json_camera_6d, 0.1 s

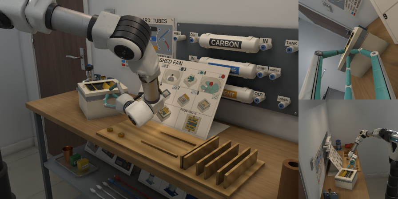R -175 -26 1307, -48 -28 83, -7 96 29, 21, tips 0 -19 199, 14 7 198, -13 8 198. Base. Camera 513, -1 -95 -32
{"arm": {"position": [-0.175, -0.026, 1.307], "rotation": [0.875, -0.080, 0.477, -0.069, 0.955, 0.287], "gripper": 0.021, "thumb": [0.000, -0.019, 0.199], "index": [0.014, 0.007, 0.198], "middle": [-0.013, 0.008, 0.198]}, "base": [0.000, 0.000, 0.000]}

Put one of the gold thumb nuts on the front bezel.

{"arm": {"position": [-0.174, -0.026, 1.307], "rotation": [0.875, -0.080, 0.477, -0.069, 0.955, 0.287], "gripper": 0.025, "thumb": [0.000, -0.019, 0.199], "index": [0.017, 0.009, 0.199], "middle": [-0.016, 0.009, 0.199]}, "base": [0.000, 0.000, 0.000]}
